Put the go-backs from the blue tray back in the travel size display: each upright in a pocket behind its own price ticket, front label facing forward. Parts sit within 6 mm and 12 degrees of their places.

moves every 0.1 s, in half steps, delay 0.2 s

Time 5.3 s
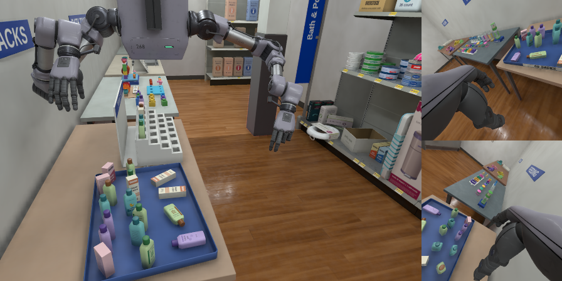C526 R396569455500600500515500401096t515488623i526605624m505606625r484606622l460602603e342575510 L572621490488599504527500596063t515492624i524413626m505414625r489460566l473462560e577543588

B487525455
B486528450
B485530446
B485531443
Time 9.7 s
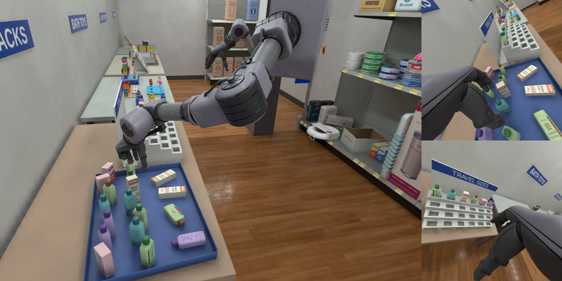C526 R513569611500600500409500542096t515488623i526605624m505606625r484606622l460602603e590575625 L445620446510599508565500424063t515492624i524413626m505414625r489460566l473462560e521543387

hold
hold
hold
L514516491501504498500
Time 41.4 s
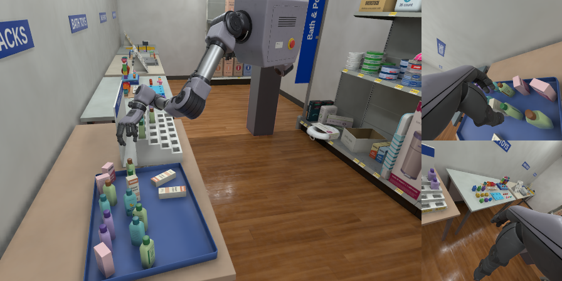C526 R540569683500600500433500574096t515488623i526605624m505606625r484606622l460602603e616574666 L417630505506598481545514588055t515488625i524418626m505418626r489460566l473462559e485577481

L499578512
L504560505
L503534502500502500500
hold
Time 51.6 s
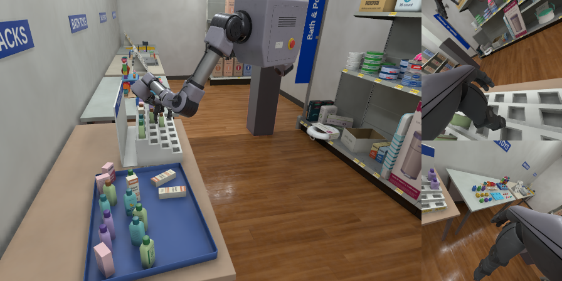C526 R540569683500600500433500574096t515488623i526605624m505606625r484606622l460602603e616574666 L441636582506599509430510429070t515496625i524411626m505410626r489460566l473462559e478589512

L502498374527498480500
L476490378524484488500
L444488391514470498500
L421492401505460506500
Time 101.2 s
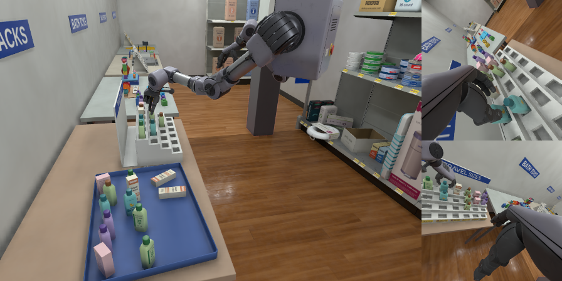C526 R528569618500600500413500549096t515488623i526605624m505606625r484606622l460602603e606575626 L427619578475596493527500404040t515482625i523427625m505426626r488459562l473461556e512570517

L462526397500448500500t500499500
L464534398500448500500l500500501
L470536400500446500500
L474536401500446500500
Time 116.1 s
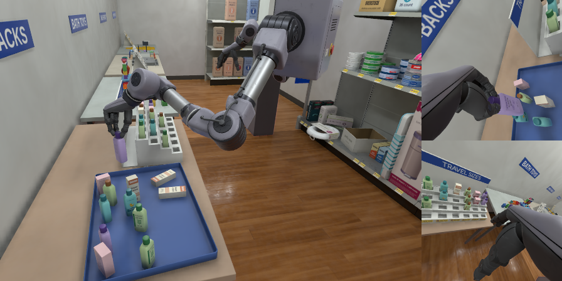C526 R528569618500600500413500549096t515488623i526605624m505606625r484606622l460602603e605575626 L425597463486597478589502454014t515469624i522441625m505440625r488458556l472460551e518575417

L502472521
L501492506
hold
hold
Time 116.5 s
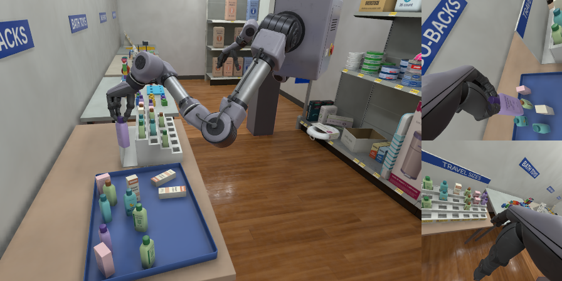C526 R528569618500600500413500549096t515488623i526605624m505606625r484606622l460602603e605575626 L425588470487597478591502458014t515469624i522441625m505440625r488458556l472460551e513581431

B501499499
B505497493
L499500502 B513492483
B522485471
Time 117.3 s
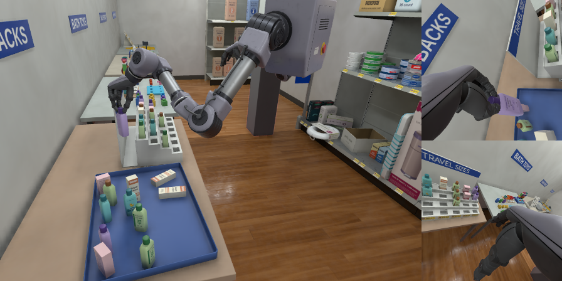C526 R535569639500600500420500560096t515488623i526605624m505606625r484606622l460602603e613575638 L415588506485597479585502447014t515469624i522441625m505440625r488458556l472460551e497581456

B551463430
B553461426
B553460425
B552461427
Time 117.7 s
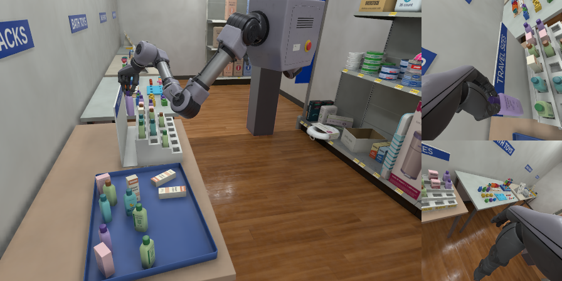C526 R550569669500600500432500573096t515488623i526605624m505606625r484606622l460602603e625574651 L408588560481597482574502432014t515469624i522441625m505440625r488458556l472460551e482581490

B548465433
B544468439
B539472445
B533476454
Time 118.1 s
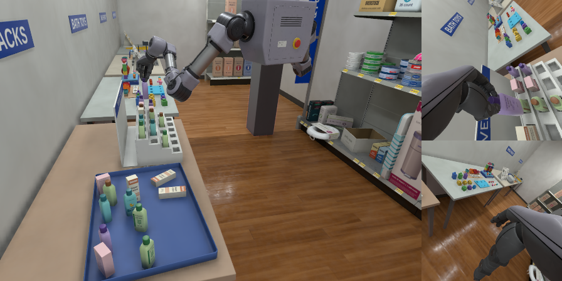C526 R576569700500600500450500586096t515488623i526605624m505606625r484606622l460602603e645574667 L413588624478597486557502418014t515469624i522441625m505440625r488458556l472460551e469581542

Lt500489497r500499500 B525482465
B517488476
B508495489
hold
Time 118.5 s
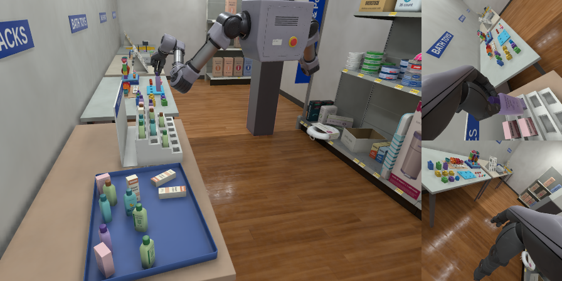C526 R594569716500600500461500592096t515488623i526605624m505606625r484606622l460602603e660574674 L423588662476597490546502411014t515469624i522441625m505440625r488457556l472460551e468581576

hold
hold
hold
L498522503501498498500
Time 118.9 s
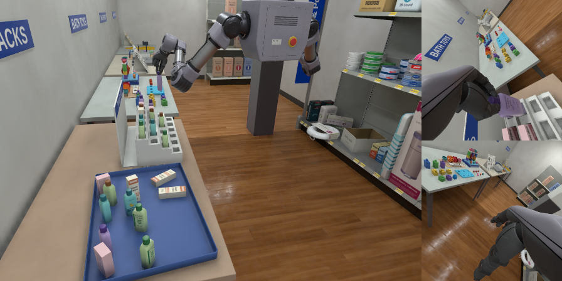C526 R595569717500600500462500593096t515488623i526605624m505606625r484606622l460602603e662575675 L424588665476597490545502411014t515469624i522441625m505440625r488457556l472460551e468581580

L495550506501494498500
L494572511503492500500
L493586512504492498500
L492602514504490498500
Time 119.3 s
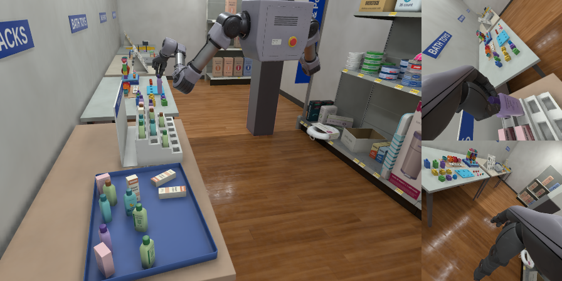C526 R595569717500600500462500593096t515488623i526605624m505606625r484606622l460602603e661575675 L423596666477597490548502412014t515469624i522441625m505440625r488457556l472460551e471583580

L491610516504488498500
L492606514504490498500i500503499m500508496
L492592511504492498500
L494572508503494500500
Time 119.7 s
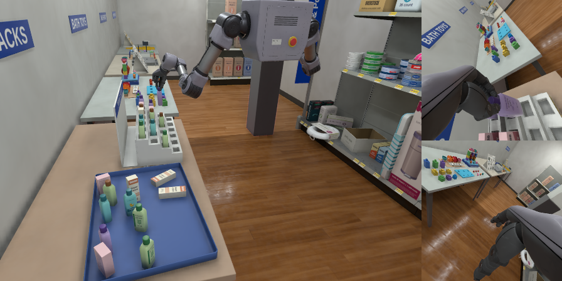C526 R596569717500600500462500593096t515488623i526605624m505606625r484606622l460602603e661575675 L421621669481598491555503416014t515469624i522441625m505440625r488457556l472460551e483591584

L497554508503494500500
L499528504
hold
hold
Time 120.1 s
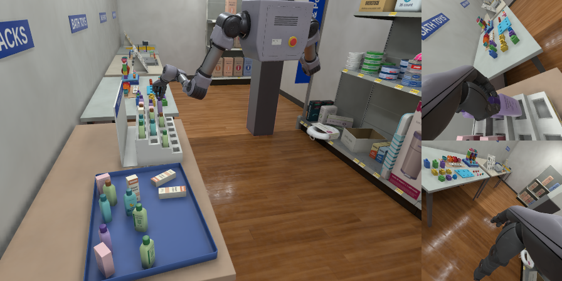C526 R596569717500600500462500593096t515488623i526605624m505606625r484606622l460602603e661575675 L420632671482598492558504419014t515469624i522441625m505440625r488457556l472460551e487593587

hold
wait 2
L500500497
L498500496
hold
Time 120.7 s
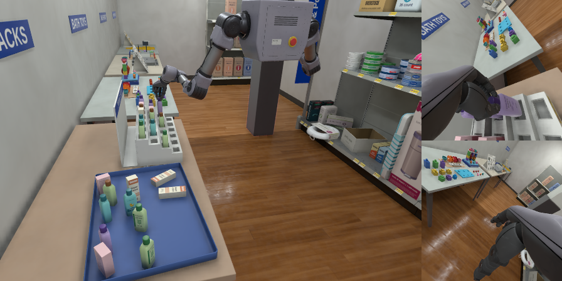C526 R596569717500600500462500593096t515488623i526605624m505606625r484606622l460602603e662575675 L420633671482598492558504419014t515469624i522441625m505440625r488457556l472460551e487593587

hold
hold
L502500504497510500500
L504504505494518498500
L500514503496514499500
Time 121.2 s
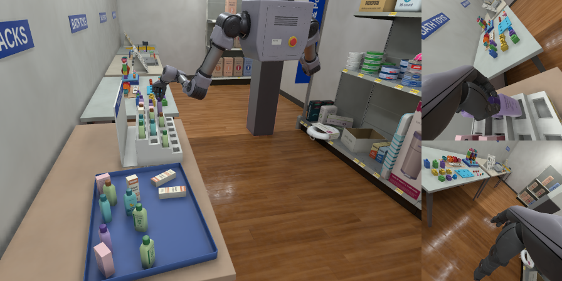C526 R596569717500600500462500593096t515488623i526605624m505606625r484606622l460602603e662575675 L420633670482598492558504419014t515469624i522441625m505440625r488457556l472460551e487593586

L500524500
L502534501
L500536500
L500524500
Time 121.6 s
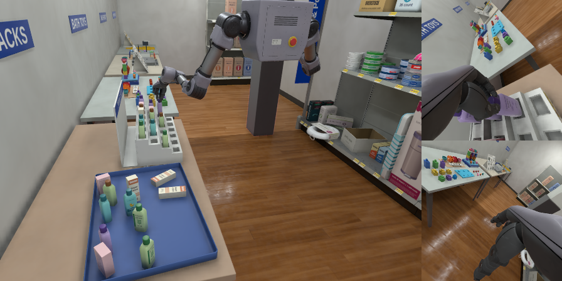C526 R595569717500600500462500593096t515488623i526605624m505606625r484606622l460602603e662575675 L420636671481598491551502414014t515469624i522441625m505440625r488457556l472460551e486592587

hold
hold
hold
L500502500t500491498i500502500m500506497
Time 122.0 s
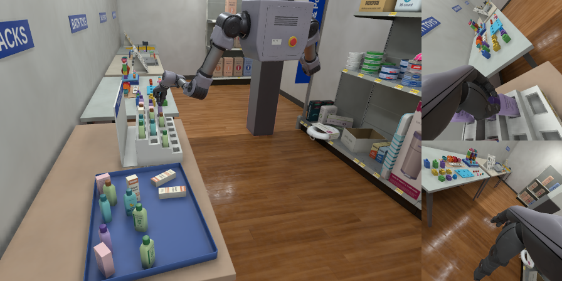C526 R596569717500600500462500593096t515488623i526605624m505606625r484606622l460602603e662575675 L421641671481598491551502414014t515469624i522441625m505440625r488457556l472460551e488593588

L500506500t500497499i500501500m500502499
L500506500t500501500i500499500m500499500
L500504500
Lt500501500i500499500m500499500
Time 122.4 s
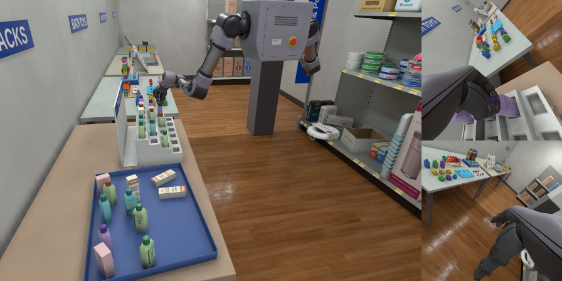C526 R595569717500600500462500593096t515488623i526605624m505606625r484606622l460602603e662575675 L420642671481598491551502414014t515470624i522441625m505439625r488457556l472460551e488593588

L500498500i500499500
L500484500t500503500i500497500m500497500
L502466497500498500500t500506500i501492500m500493500r500501503l500501502
L511454486500486500500t500509500i501489500m500490500r500502506l500501504
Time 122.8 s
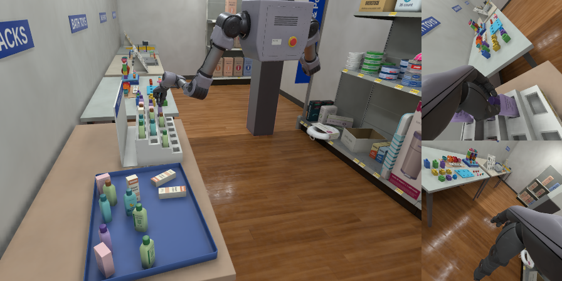C526 R596569717500600500462500593096t515488623i526605624m505606625r484606622l460602603e662575675 L421642671481598491551502414018t515471624i522440625m505438625r488457556l472460551e488593588

L523456472498472499500t500506500i501490500m500492500r500503507l500501504
L537472460498460499500m500495500r500502506l500501505
L544486451499450502500r500501504l500501504
L549498444497446500500l500501504
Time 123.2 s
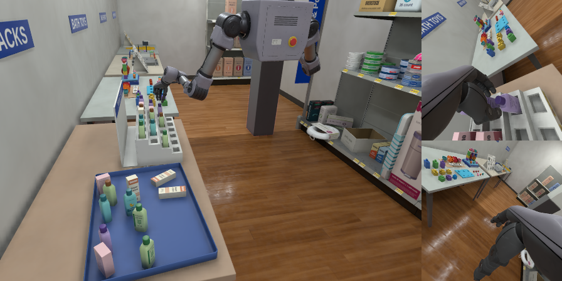C526 R595569717500600500462500593096t515488623i526605624m505606625r484606622l460602603e662575675 L423633668482598489559502420035t515479624i523429625m505428625r489459561l473461554e489594585

L549500444498444499500
L548498446498444499500r500500501
L550498443497442500500
L549500444497442500500
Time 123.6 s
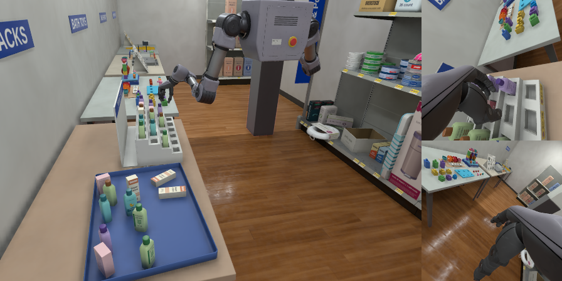C526 R596569717500600500462500593096t515488623i526605624m505606625r484606622l460602603e662575675 L433631656488598483586502449038t515480624i523427625m505426625r489460565l473462559e500598581

L549500444498444499500
L548498446497446498500
L545498449497448498500
L537500458498456499500
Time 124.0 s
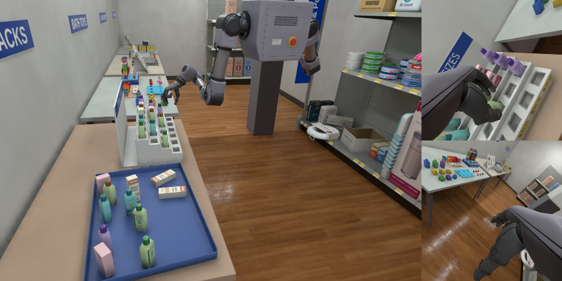C526 R595569717500600500462500593096t515488623i526605624m505606625r484606622l460602603e661575675 L444631644496598479599501489038t515480624i523426625m505426625r489460566l473462559e510600581

L528500466497468500500
L516500482497482500500
L505500496498494499500
hold
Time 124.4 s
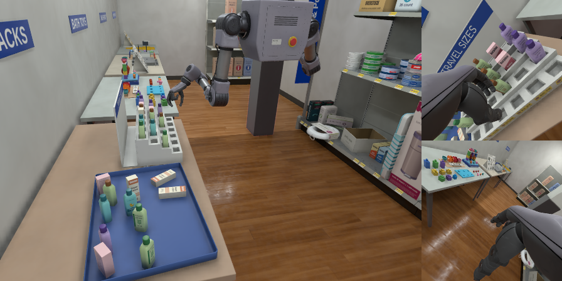C526 R595569717500600500462500593096t515488623i526605624m505606625r484606622l460602603e662575675 L453630634504598479598501522038t515480624i523426625m505426625r489460566l473462559e516601581

hold
hold
hold
B497501502
B491505506
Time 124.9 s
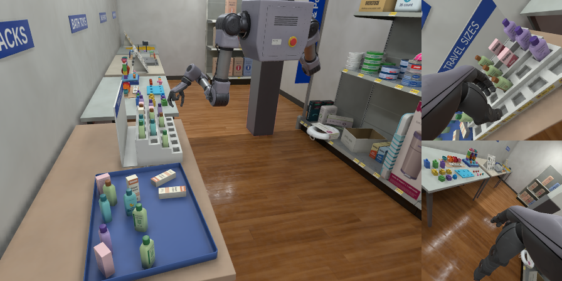C526 R595569717500600500462500593096t515488623i526605624m505606625r484606622l460602603e662575675 L453630633505597478597501525038t515480624i523426625m505426625r489460566l473462559e516601581

B482509513
B472513520
B463517526
B456521531
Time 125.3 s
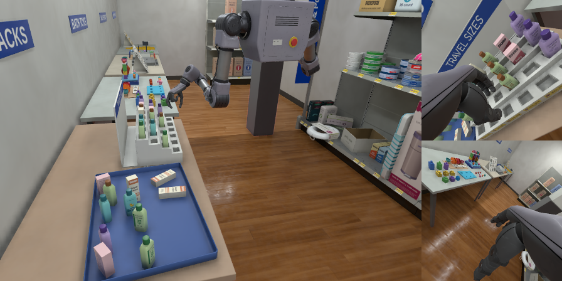C526 R590569710500600500459500591096t515488623i526605624m505606625r484606622l460602603e658575670 L452630621506597478596501528038t515480624i523426625m505426625r489460566l473462559e516601571

B450524535
B446526538
B443527541
B440527542
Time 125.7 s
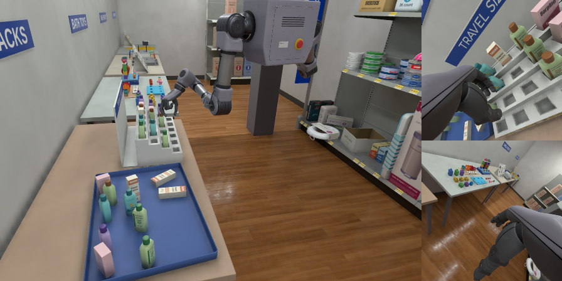C526 R579569689500600500451500587096t515488623i526605624m505606625r484606622l460602603e651575658 L449630588508597479593501537038t515480624i523426625m505426625r489460566l473462559e517601549

B439527543
B441527541
B446526539
B451523535
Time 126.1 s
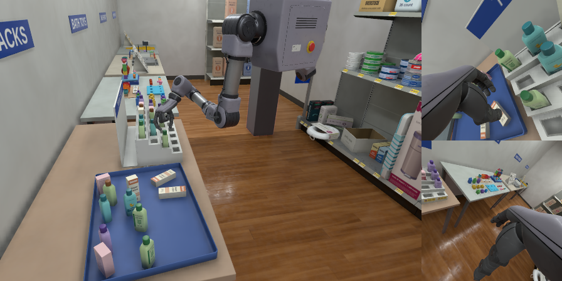C526 R566569660500600500440500580096t515488623i526605624m505606625r484606622l460602603e641575638 L450630542510597480587501549038t515480624i523426625m505426625r489460566l473462559e522601513

B456520531
B464517525
B472514521
B481510514
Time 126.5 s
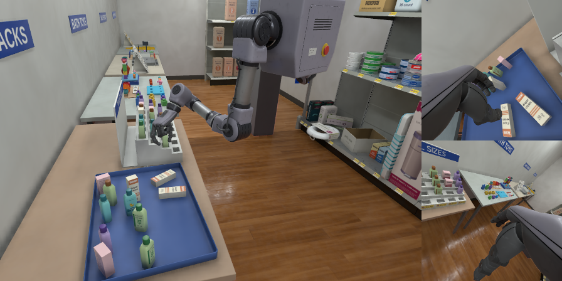C526 R558569632500600500431500573096t515488623i526605624m505606625r484606622l460602603e635575617 L456630503512597481582501558038t515480624i523426625m505426625r489460566l473462559e533601477

B491504507
hold
hold
hold
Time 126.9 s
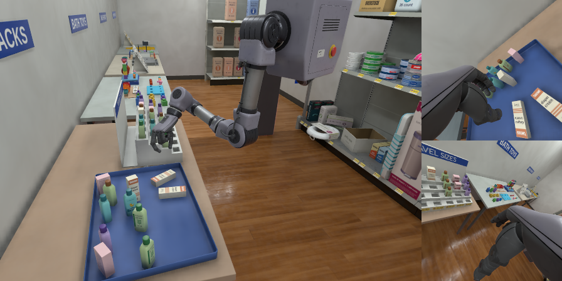C526 R556569626500600500429500571096t515488623i526605624m505606625r484606622l460602603e634575613 L458630494513597482580501560038t515480624i523426625m505426625r489460566l473462559e535601470

hold
hold
L495506476500492500500
L488514449500484500500
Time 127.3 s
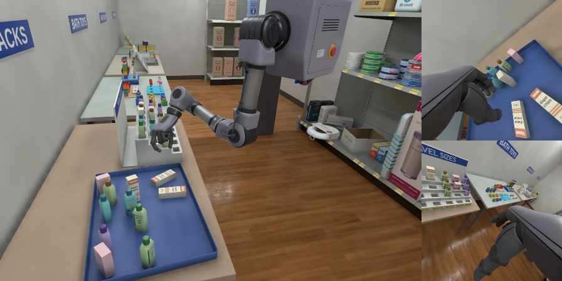C526 R556569626500600500429500571096t515488623i526605624m505606625r484606622l460602603e634575613 L458630494513597482580501560038t515480624i523426625m505426625r489460566l473462559e535601470

L482520424500474500500
L478526409500466500500
L475528396500458500500
L475530389498452499500
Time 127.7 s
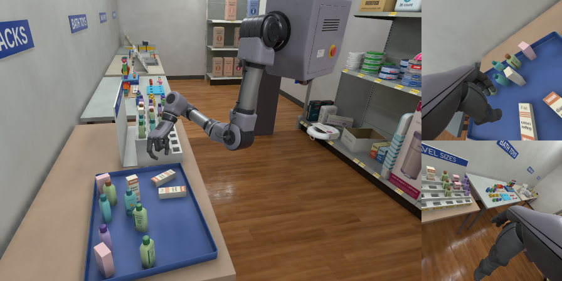C526 R556569626500600500429500571096t515488623i526605624m505606625r484606622l460602603e634575613 L455634482516597484570501572038t515480624i523427625m505426625r489460566l473462559e530599460

L476528395498448499500
L479526407501446498500
L482522417501444498500
L482518427500444500500
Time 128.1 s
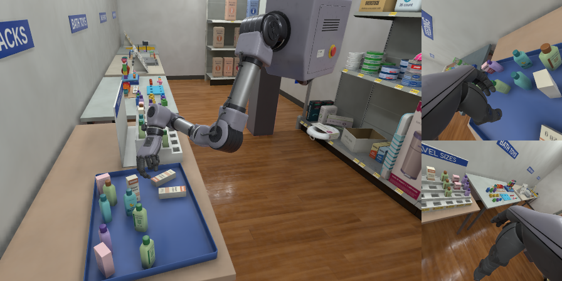C526 R556569626500600500429500571096t515488623i526605624m505606625r484606622l460602603e634574613 L450641459521597491539501592038t515480624i523426625m505426625r489460566l473462559e518591441

L485518434500446500500
L488518439500446500500
L489516444500450500500
L490516453501458498500
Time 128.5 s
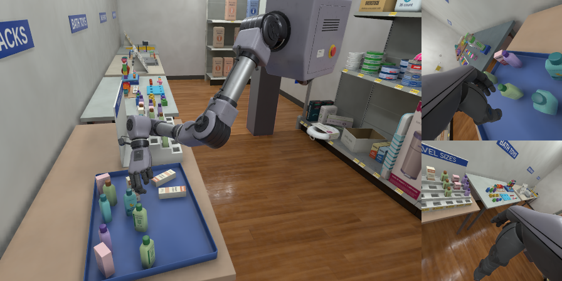C526 R556569626500600500429500571096t515488623i526605624m505606625r484606622l460602603e634575613 L446645443523597501497500600038t515480624i523426625m505426625r489460566l473462559e507581431

L493520462501468498500
L495522474500478500500
L498516486500486500500
hold
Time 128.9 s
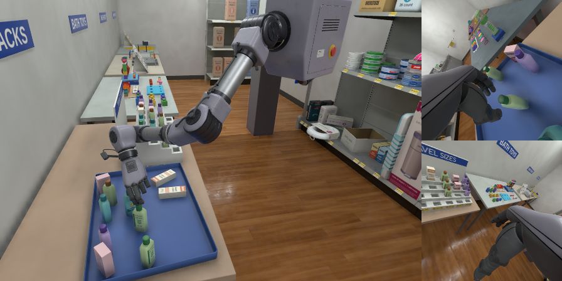C526 R556569626500600500429500571096t515488623i526605624m505606625r484606622l460602603e634575613 L444649434523597508468500595038t515480624i523426625m505426625r489460566l473462559e500576430

hold
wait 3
L499500502
hold
L499500502
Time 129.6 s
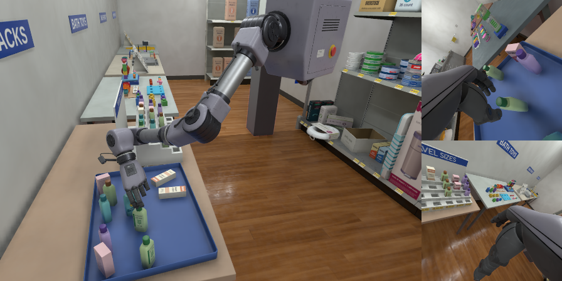C526 R556569626500600500429500571096t515488623i526605624m505606625r484606622l460602603e634575613 L444650433522597509464500593038t515480624i523426625m505426625r489460566l473462559e499576431

hold
hold
L500514500t500496500i500502501m500504500
L500528500t500495500i500504501m500505500
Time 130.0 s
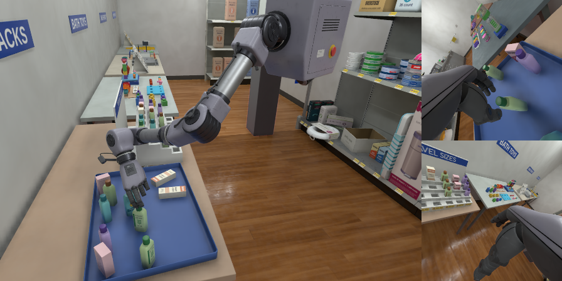C526 R556569626500600500429500571096t515488623i526605624m505606625r484606622l460602603e634575613 L444650433523597509464500593038t515480624i523426625m505426625r489460566l473462559e499576431

L502530501498500499500t500495500i500504500m500505500
L500522500t500496500i499506500m500505500
L500512500t500496500i499506500m500505500
Lt500496500i499506500m500505500
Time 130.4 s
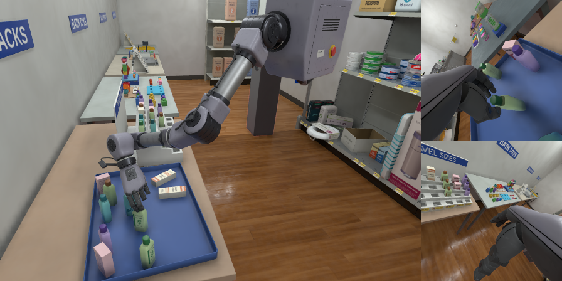C526 R556569626500600500429500571096t515488623i526605624m505606625r484606622l460602603e634575613 L444656433523597508464500593029t515475624i523430626m505431625r489460566l473462559e500579436

Lt500496500i499507500m500506500
Lt500496500i499506500m500506500
Lt500496500i499507500m500506500
Lt500501500i500501499m500506500
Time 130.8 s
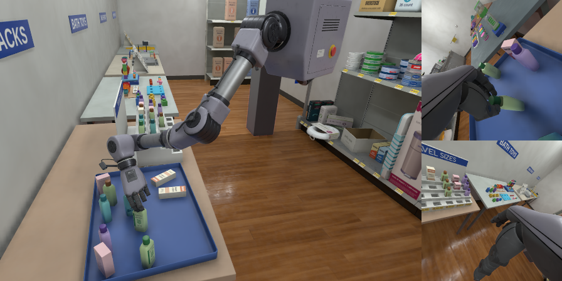C526 R556569626500600500429500571096t515488623i526605624m505606625r484606622l460602603e634575613 L444657433523597508464500593018t515471625i522438626m505438626r489460566l473462559e500580437

L500502500t501495499i500504499m500502499
Lt501489497i500505498m500502498r500500498l500500498
Lt501486496i500506498r500500497
L500496500500502500500t501490497i500505498l500500497
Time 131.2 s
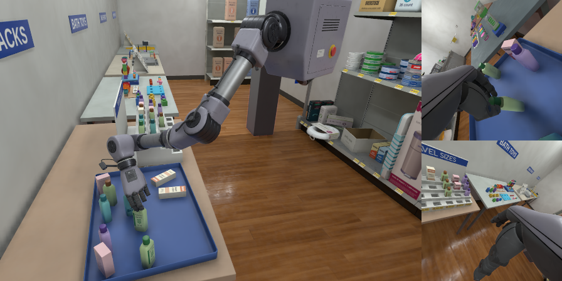C526 R556569626500600500429500571096t515488623i526605624m505606625r484606622l460602603e634575613 L444657433523597508464501593015t515471625i522440626m505441626r489460566l473462559e500580437

L502474501m500504498r500500497
L505454506500506500500t501492498i499507498r500500497l500500498
L517452520500522500500t501491498l500500498
L534462535500538500500t501489497m500505498r500500497l500500498
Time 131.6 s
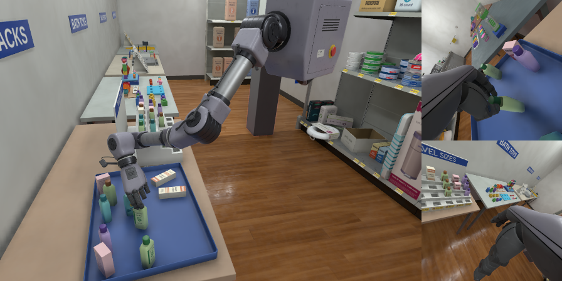C526 R556569626500600500429500571096t515488623i526605624m505606625r484606622l460602603e634575613 L444653433523597508465501594015t515470624i522439626m505441625r489460562l473462556e500579435

L545476546500548500500t502488497i499508498l500499498
L548488553500554500500r500499497l500499498
L551494555501556498500l500499498
L549496554500556500500t501488497r500499498l500499498
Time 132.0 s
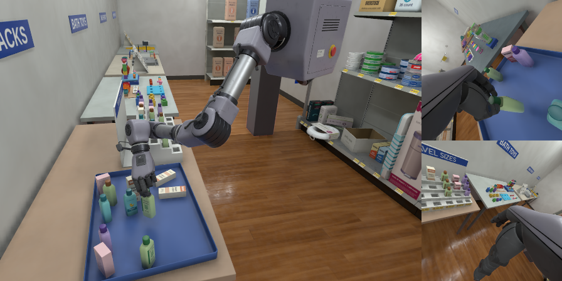C526 R556569626500600500429500571096t515488623i526605624m505606625r484606622l460602603e634575613 L452645441523597500495501600014t515470624i522440626m505441625r489460559l473462554e507577426

L547496555500558500500
L544496555500556500500
L535494556500556500500r500498499l500499499
L530494557500556500500
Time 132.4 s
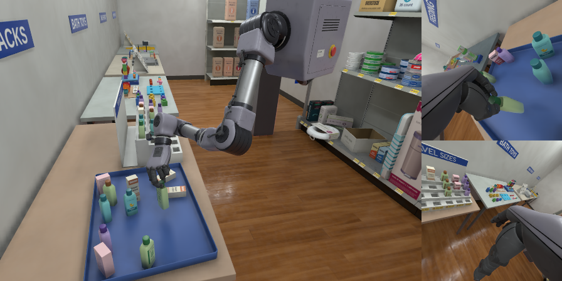C526 R556569626500600500429500571096t515488623i526605624m505606625r484606622l460602603e633575613 L462644453522597490538501593014t515470624i522440626m505441625r488459557l472461552e523586429

L524494558499554502500
L520494560500556503500
L516494559502556501500
L513492560500556500500
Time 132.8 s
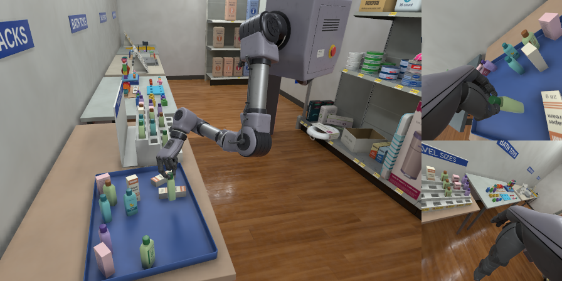C526 R556569626500600500429500571096t515488623i526605624m505606625r484606622l460602603e633575613 L468643465515597482572502569014t515470624i522440626m505441625r488457556l472460551e540593437

L510492560502556501500
L509492562502556501500
L506492559502556501500
L503492562502556501500
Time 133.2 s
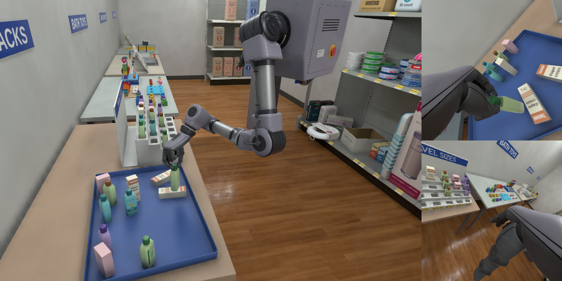C526 R556569626500600500429500571096t515488623i526605624m505606625r484606622l460602603e633575613 L471641478506597478595502532014t515470624i522440626m505441625r488457556l472460551e554595444

L502492561502556501500
L500492560503556500500
L499492559503556500500
L496492562503556500500
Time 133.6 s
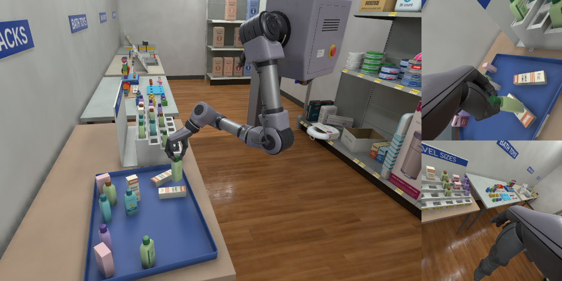C526 R556569626500600500429500571096t515488623i526605624m505606625r484606622l460602603e634575613 L471639492495597477599503490014t515470624i522440626m505441625r488457556l472460551e562595450

L495492564503556500500
L494490565503558500500
L493490562503558500500
L492490561501556498500
